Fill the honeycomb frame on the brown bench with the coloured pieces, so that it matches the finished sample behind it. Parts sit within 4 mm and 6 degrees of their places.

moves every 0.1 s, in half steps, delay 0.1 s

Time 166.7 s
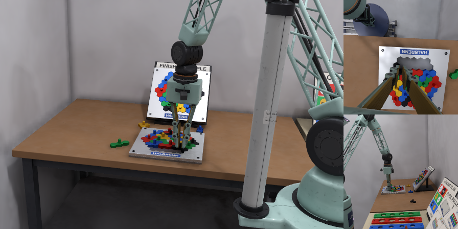C520 R516642567500600500402500519011e552453525

hold
hold
hold
hold
R500478500
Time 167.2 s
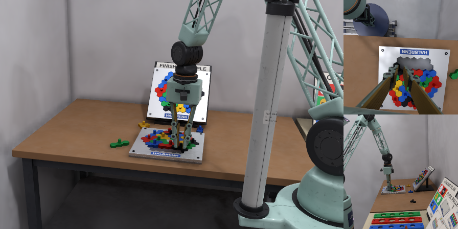C520 R516642567500600500402500519019e552454525

R500458500
R491450499500498500500
R479460501500494500507
R456474503500486500500
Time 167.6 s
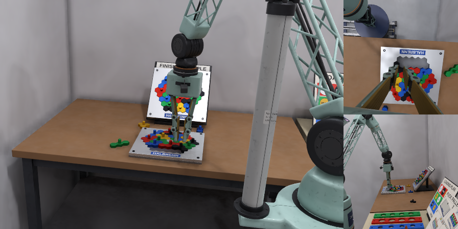C520 R515635567500600500402500518019e555450521

R434482504500480500500
R405494506499474498500
R386500508500468500500
R371502507500462500500
